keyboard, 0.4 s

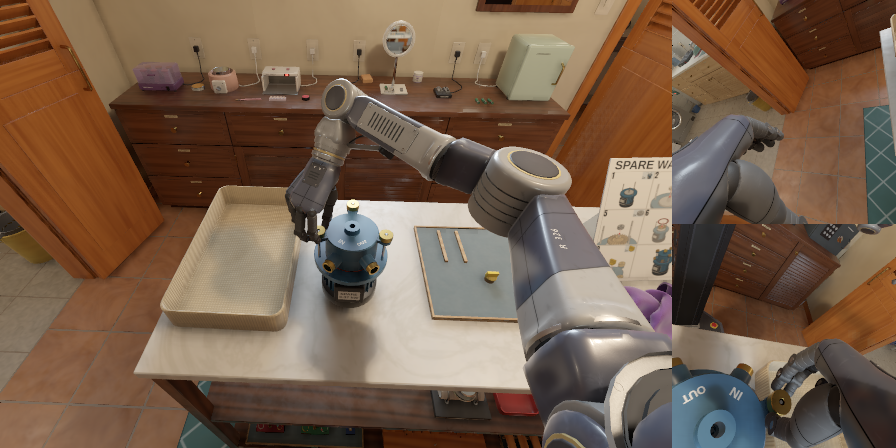R -31 434 420, 0 100 0, -55 0 -83, 23, tips 15 25 124, 24 63 126, 6 64 126, -10 41 66, -22 39 60. L -492 333 180, 0 100 0, 53 0 -85, 96, tips 15 12 123, 21 -106 124, 4 -106 125, -13 -107 122, -28 -104 102. Base. Head -12 45. Camera 640, 1 70 71, 100 -1 0

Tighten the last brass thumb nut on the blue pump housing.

R> w1 e16 x17 thumb 1 8 -2 index -1 -2 -1 middle 0 -4 -1 ring 0 0 -4 little 1 1 -4
